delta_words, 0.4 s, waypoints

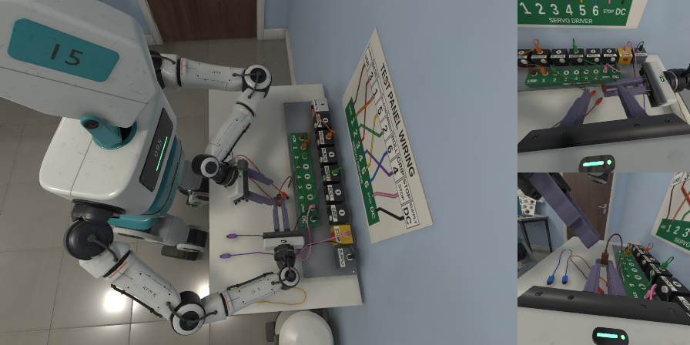R 76 952 257, -6 18 98, 100 0 6, 15. L 41 896 273, 72 69 -8, 6 -17 -98, 65. Base. Camera 1069, 1 93 36, 100 -1 0

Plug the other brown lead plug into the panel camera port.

R right 2 away 1 tipaway 1 close 15 L right 35 down 34 near 3 tipaway 0 B500500500
